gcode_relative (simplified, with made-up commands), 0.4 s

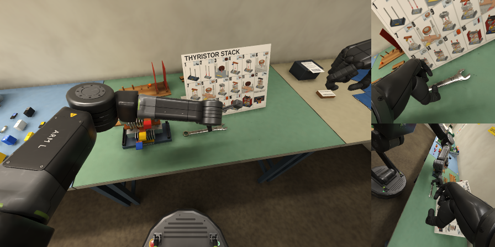R 407 -404 317, 0 0 -100, 0 100 0, 17, tips 17 25 107, 17 69 108, 6 44 75, -10 40 66, -21 39 59. L 502 -94 50, 2 -18 -98, -96 -29 3, 16, tips 17 -25 106, 17 -68 108, 7 -43 74, -10 -40 66, -21 -39 60. Base. Head 0 48. Camera 104 -3 564, 62 0 -79, 0 -100 0

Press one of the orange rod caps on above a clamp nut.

T1 G91 G1 X0.0 Y0.0 Z0.0 A0.0 B0.0 C0.0 S17.1
T2 G91 G1 X0.2 Y-0.2 Z42.4 A0.0 B0.0 C0.0 S15.2
